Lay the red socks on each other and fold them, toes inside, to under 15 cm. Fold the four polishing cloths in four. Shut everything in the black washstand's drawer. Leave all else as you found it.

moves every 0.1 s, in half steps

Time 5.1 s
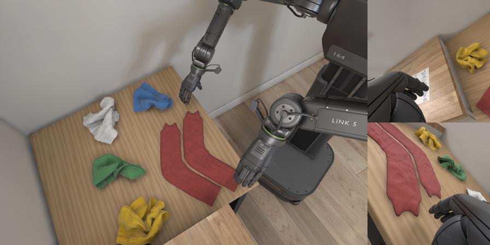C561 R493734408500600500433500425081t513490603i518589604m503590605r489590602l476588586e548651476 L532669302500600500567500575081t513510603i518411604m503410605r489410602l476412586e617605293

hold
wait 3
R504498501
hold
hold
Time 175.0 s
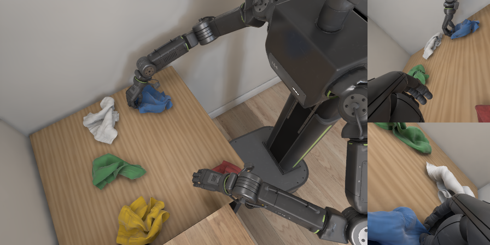C561 R428745406498600498422497437000t513536602i517548604m503549604r489547602l477548592e510688457 L504717306484598507589517457050t513492605i518429605m504429605r489429602l477427592e600679263

R501504503500500500500t505528483i499483493m500492497r500498500l500498500
Ri499482492m501491496r500498500
Rt504528482
Rt504529482r500498500l500499500
Ri498481492m500491496
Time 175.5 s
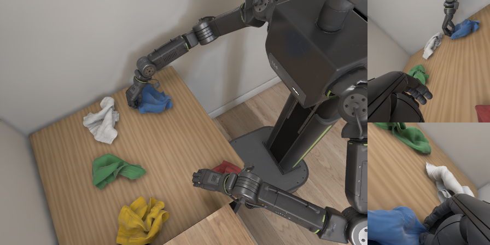C561 R427745407497600497422496437000t514536603i518548605m504549604r489545603l477546592e510688457 L504717306484598507589517457050t513492605i518429605m504429605r489429602l477427592e600679263

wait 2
Ri498481491m500490496r500499499l500499500
Rt504530481
Rr500498500
hold
Ri498481491
hold
R504500502500498500500
R507488499499498502500
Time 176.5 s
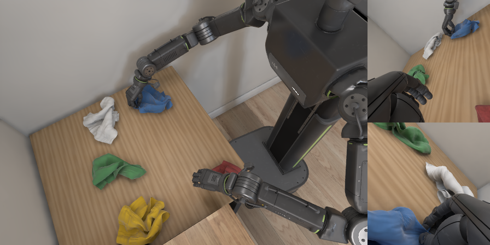C561 R427745407497600497422496437000t514536603i519548605m503548605r489543603l477545592e510688457 L504717306484598507589517457050t513492605i518429605m504429605r489429602l477427592e599679263

R510474498499496502500
R510460498498496504500
R510452496498496504500
R510452496497496503500
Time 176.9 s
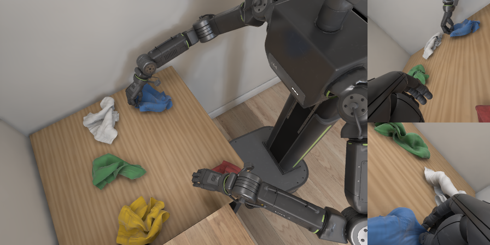C561 R429740406496600497424495436000t514536603i519548605m503548605r489543603l477545592e511687460 L504717306484598507589517457050t513492605i518429605m504429605r489429602l477427592e600679263

R510450496497494503500
R514450493496492505500
R516450492493490506500
R517448490493488506500
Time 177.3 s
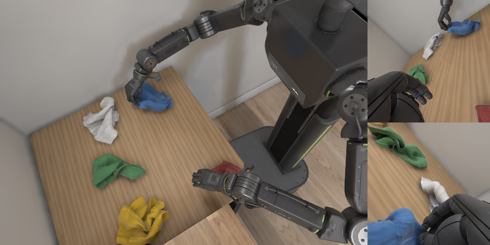C561 R430733405494600495426492433000t514536603i519548605m503548605r489543603l477545592e512685464 L504717306484598507589517457050t513492605i518429605m504429605r489429602l477427592e600679263

R517448490493488506500
R519448491493488506500
R519448491493488506500
R519448491492486508500
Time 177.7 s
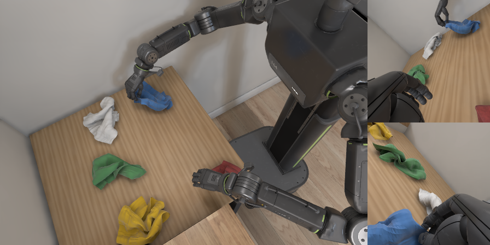C561 R433725403491599490431487429000t514536603i519548605m503548605r489543603l477545592e513682467 L504717306484598507589517457050t513492605i518429605m504429605r489429602l477427592e600679263

R516454492493488506500
R511468494
hold
hold
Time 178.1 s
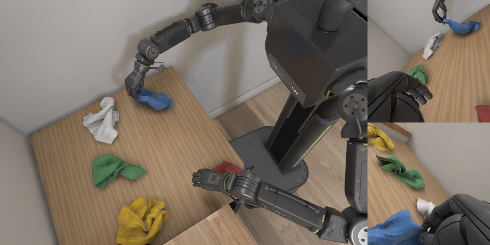C561 R434719402489599487435483426000t514536603i519548605m503548605r489543603l477545592e513681469 L504717306484598507589517457050t513492605i518429605m504429605r489429602l477427592e600679263

hold
hold
hold
R515474491494492504500
R525452482488484508500
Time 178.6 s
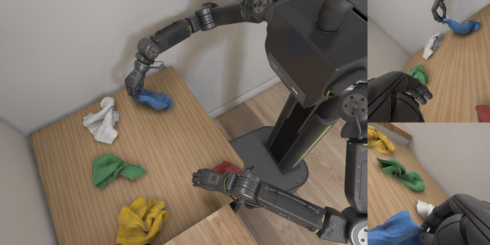C561 R435717401488598485437481425000t514536603i519548605m503548605r489543603l477545592e513681470 L504717306484598507589517457050t513492605i518429605m504429605r489429602l477427592e600679263

R534434475482480512500
R537428472479478513500
R539426468479476513500i498480491
R539424468479476513500t504530481
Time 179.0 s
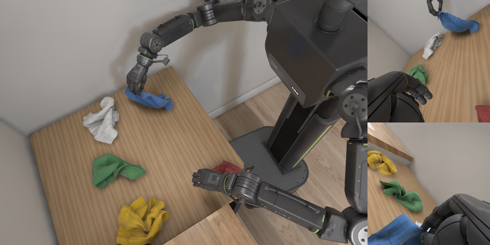C561 R440706396484595474448469420000t513536603i517548605m503548605r489543603l477545592e515678473 L504717306484598507589517457050t513492605i518429605m504429605r489429602l477427592e600679263

R539426468479476513500l500499500
R539426468479476513500
R541428465481480509500i500479490
R543432459482482508500
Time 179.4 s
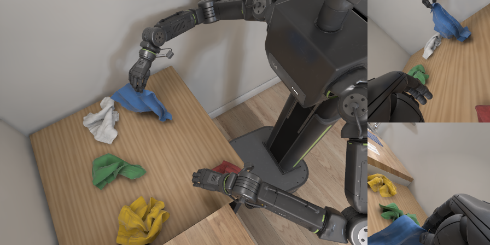C561 R446694390481591462460458419000t513537602i517549605m503548605r489543603l476544592e516677476 L504717306484598507589517457050t513492605i518429605m504429605r489429602l477427592e600679263

R544436456482484506500
R544436456482486506500t504530481m501490495e495498496
R544438456481486505500e493500495
R544436456481486505500
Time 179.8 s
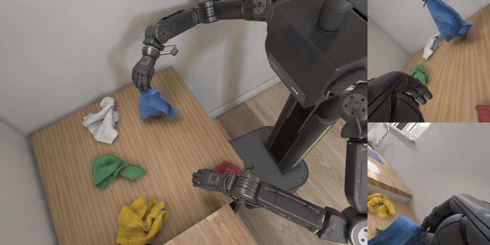C561 R453684383482586452468449420000t514537602i519549606m505548605r489543603l476544592e516677475 L504718306484598507589517457050t513492605i518429605m504429605r489429602l477427592e600679263

R545438454481486505500
R545436454482486506500
R545438454482486506500
R545436454482486506500
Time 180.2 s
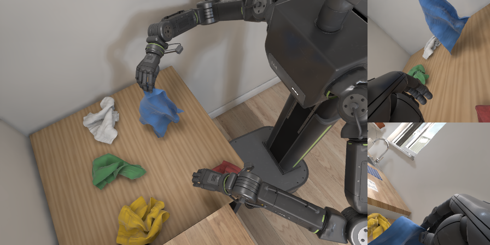C561 R459674375483580443476440423000t514537602i519549606m505548605r489543603l476544592e514678474 L504717306484598507589517457050t513492605i518429605m504429605r489429602l477427592e599679263

R545436454482486506500
R544438456482486506500
R544438456482486506500
R542440457482486506500
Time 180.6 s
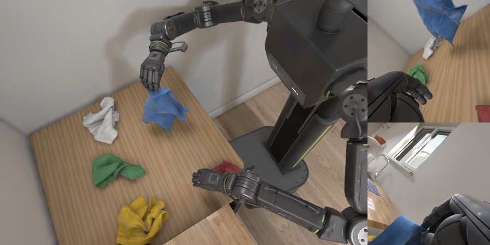C561 R466665368486574434483433428000t514537602i519549606m505548605r489543603l476544592e512679470 L504717306484598507589517457050t513492605i518429605m504429605r489429602l477427592e600679263

R531456467
R518474482492494503500
hold
hold
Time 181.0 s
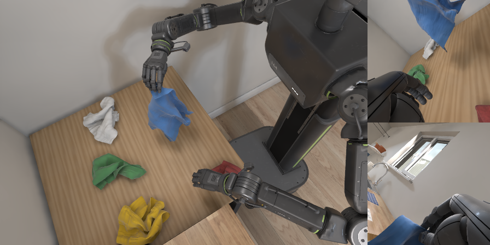C561 R469660364487571431487430430000t514537602i519549606m505548605r489543603l476544592e510680467 L504717306484598507589517457050t513492605i518429605m504429605r489429602l477427592e600679263

hold
hold
hold
L499498517507504509500
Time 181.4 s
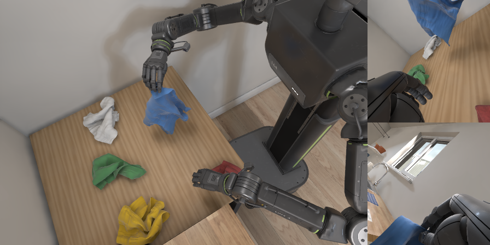C561 R469660364487571431487429430000t514537602i519549606m505548605r489543603l476544592e510680467 L504717306484598507589518457050t513492605i518429605m504429605r489429602l477427592e600679263

L494496534511510520500
L491496548517514527500
R504498502 L489496552520514530500
L489496554520514530500
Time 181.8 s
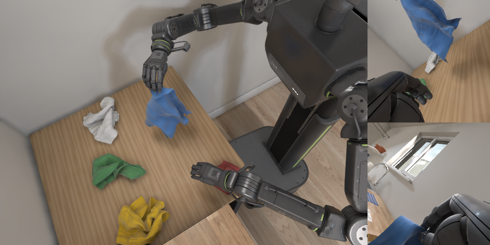C561 R469660364487571431487429430000t514537602i519549606m505548605r489543603l476544592e510680467 L502717314472594518582533453050t513492605i518429605m504429605r489429602l477427592e601681264

L490496554522516531500
L490496556521516533500
L490496556521516533500
L488496556521514533500
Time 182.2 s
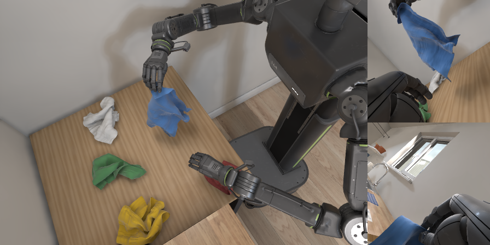C561 R469660364487571431487429430000t514537602i519549606m505548605r489543603l476544592e510680467 L500716323459586531570552451050t513492605i518429605m504429605r489429602l477427592e601684266

L489496554520514530500
L487498553520514530500
L488498549518514529500
L491498537514510523500
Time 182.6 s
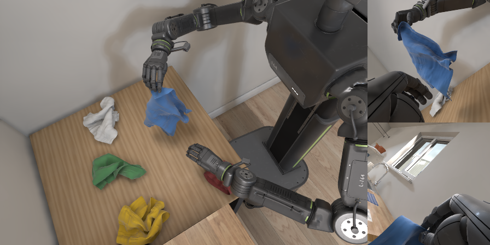C561 R469660364487571431487429430000t514537602i519549606m505548605r489543603l476544592e510680467 L497716332449574543557567453050t513492605i518429605m504429605r489429602l477427592e599689270

hold
L499496508
hold
hold
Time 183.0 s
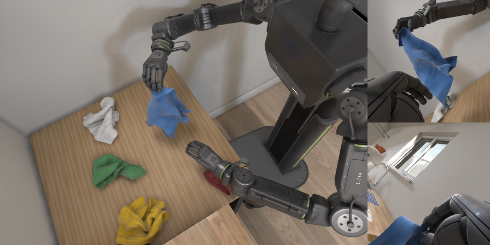C561 R469660365487571431487429430000t514537602i519549606m505548605r489543603l476544592e510680467 L496715333447571546553571453050t513492605i518429605m504429605r489429602l477427592e600695274

hold
hold
hold
hold
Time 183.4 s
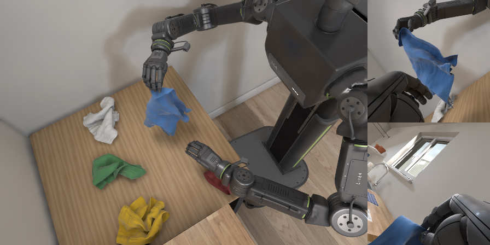C561 R469660365487571431487429430000t514537602i519549606m505548605r489543603l476544592e510680467 L496715333447571546553571453050t513492605i518429605m504429605r489429602l477427592e600695274

hold
hold
hold
hold
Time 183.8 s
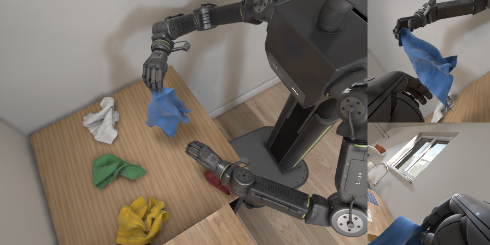C561 R469660364487571431487429430000t514537602i519549606m505548605r489543603l476544592e510680467 L496715333447571546553571453050t513492605i518429605m504429605r489429602l477427592e600695274

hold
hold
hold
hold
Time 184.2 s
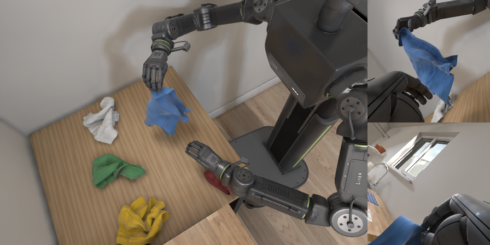C561 R469660364487571431487429430000t514537602i519549606m505548605r489543603l476544592e510680467 L496715333447571546553571453050t513492605i518429605m504429605r489429602l477427592e600695274

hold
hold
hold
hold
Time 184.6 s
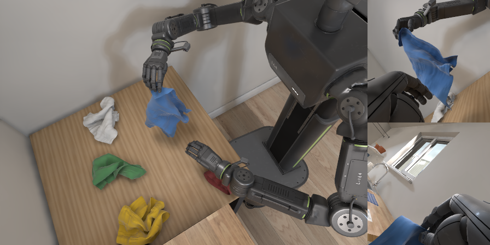C561 R469660364487571431487429430000t514537602i519549606m505548605r489543603l476544592e510680467 L496715333447571546553571453050t513492605i518429605m504429605r489429602l477427592e600695274

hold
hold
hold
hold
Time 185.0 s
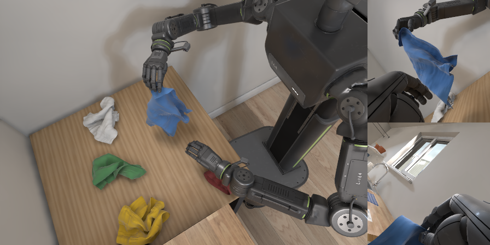C561 R469660364487571431487429430000t514537602i519549606m505548605r489543603l476544592e510680467 L496715333447571546553571453050t513492605i518429605m504429605r489429602l477427592e600695274

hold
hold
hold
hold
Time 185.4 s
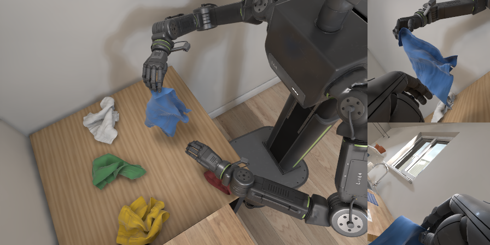C561 R469660364487571431487429430000t514537602i519549606m505548605r489543603l476544592e510680467 L496715333447571546553571453050t513492605i518429605m504429605r489429602l477427592e600695274

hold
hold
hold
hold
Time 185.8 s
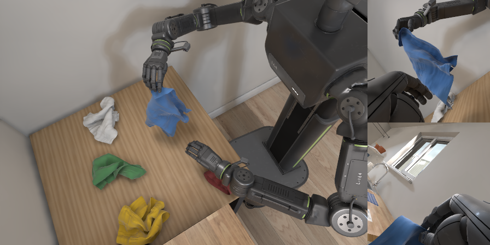C561 R469660364487571431487429430000t514537602i519549606m505548605r489543603l476544592e510680467 L496715333447571546553571453050t513492605i518429605m504429605r489429602l477427592e600695274

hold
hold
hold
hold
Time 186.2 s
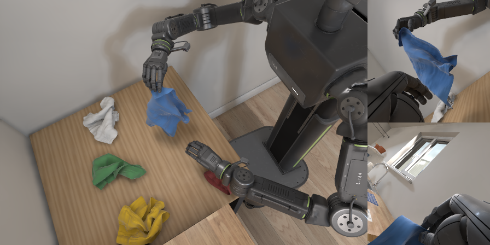C561 R469660364487571431487429430000t514537602i519549606m505548605r489543603l476544592e510680467 L496715333447571546553571453050t513492605i518429605m504429605r489429602l477427592e600695274

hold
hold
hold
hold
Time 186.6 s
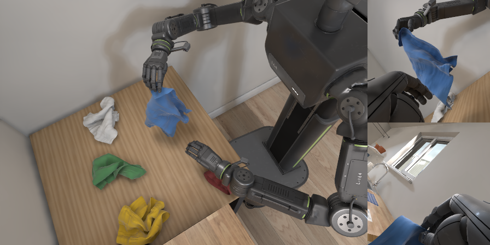C561 R469660364487571431487429430000t514537602i519549606m505548605r489543603l476544592e510680467 L496715333447571546553571453050t513492605i518429605m504429605r489429602l477427592e600695274

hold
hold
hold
R499498502499508497500 L504492502503494497500
R497498503497514492500 L506486500508488492500t500499500r500501500
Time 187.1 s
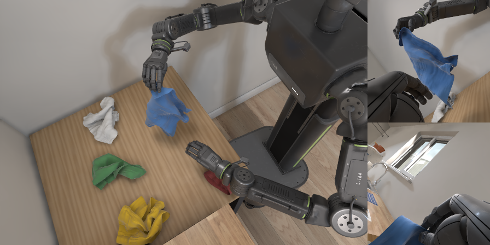C561 R469660365486571431485429431000t514537602i519549606m505548605r489543603l476544592e510680467 L496715333447571546555570455050t513492605i518429605m504429605r489429602l477427592e600694274

R496500505498520490500 L507482503511486489500t500499500i500501500
R495500507496522490500 L508476506513484490500i500501500l500501500e478436450
R495500507498522490500 L508472512514486493500m500501500e454408438
R494498508496522490500 L511474505515484491500m499500500e443386433
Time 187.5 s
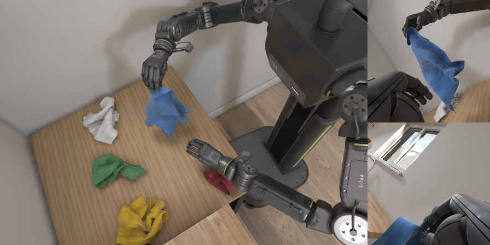C561 R467660365482571431473429434000t514537602i519549606m505548605r489543603l476544592e512680469 L497711335446570547561571464049t513491605i518430605m504430605r489429602l477428592e596685267

R492498508496522490500 L510478496513482490500m500501500e450398447
R492498508496524488500 L511482489512480487500r500501500e467422465
R495498507498524488500 L512482492512482487500
R495496507498524488500 L512482496512482487500
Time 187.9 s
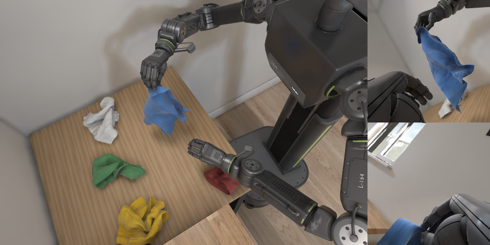C561 R466660367478571433461431440000t514537602i519549606m505548605r489543603l476544592e513681469 L499708334446570546569569476048t513491605i518430605m504430605r489430602l477428592e590671260

R495498507498524488500 L511480500512484488500i500501500
R493498506496522490500 L508480501512484488500i500500499l500501500
R493498506496522490500 L508480501512484488500t500495500i500502500m500501500
R493498506498522490500 L510480502514484488500t500499500i500501500
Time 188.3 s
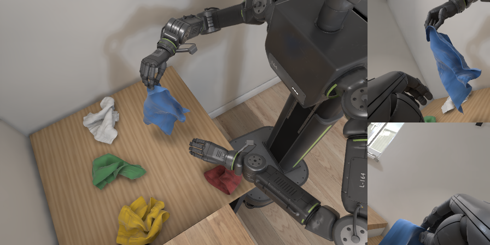C561 R464660367474571434449432446000t514537602i519549606m505548605r489543603l476544592e514684466 L500705334446571546575565487046t513489605i518431605m504431605r489430602l477429592e589667258

R494498508498524488500 L510478502513482490500
R494498508498524488500 L510478502513482490500r500501500
R493498506498524488500 L508478501511482489500
R493498506498524490500 L508478501511484489500m500501500
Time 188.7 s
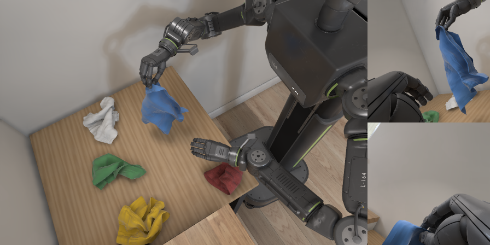C561 R463660369471572437439436454000t514537602i519549606m505548605r489543603l476544592e514688463 L501702334446571546579561499046t513490605i518432605m504431605r489431602l477429592e588665258

R493498506498524490500 L508478501513484490500
R492498508496522490500 L510478502513484488500t500499500l500501500
R494498508496522490500 L510478502513484488500
R493498506496522488500 L509478504511484489500r500501500
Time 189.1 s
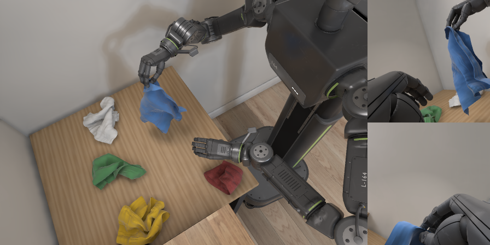C561 R461660370467573440430439464000t514538602i519549606m505548605r489543603l476544592e514691459 L502698334446571546582556511045t513489605i518432605m504432605r489431602l477430592e588663257

R493500506498524488500 L507478503511482489500i500501500
R493500506498522488500 L507480503511484489500
R496498505499516493500 L508484501509488493500
hold
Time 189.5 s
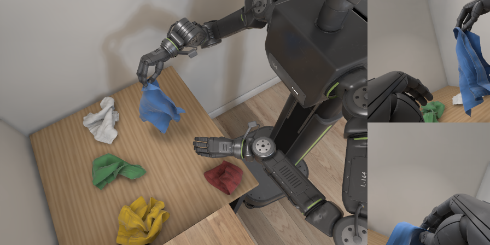C561 R460660370465574443423442472000t514538602i519549606m505548605r489543603l476544592e513692455 L503696334446571545584550520044t513489605i518432605m504432605r489432602l477430592e587663257

hold
R501498503500502500500 L502498501
hold
hold
hold
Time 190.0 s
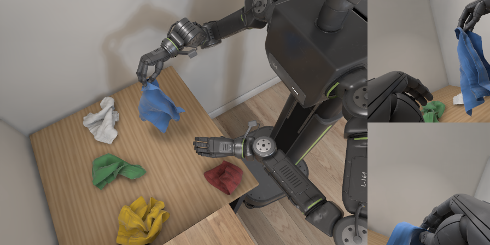C561 R460660371465574443423443473000t514538602i519549606m505548605r489543603l476544592e513692454 L503695334446571546584550521044t513489605i518432605m504432605r489432602l477430592e587663257

hold
hold
hold
hold
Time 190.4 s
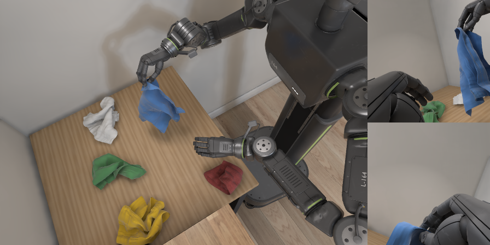C561 R460660371465574443423443473000t514538602i519549606m505548605r489543603l476544592e513692454 L503695334446571546584550521044t513489605i518432605m504432605r489432602l477430592e587663257

hold
hold
hold
hold
hold
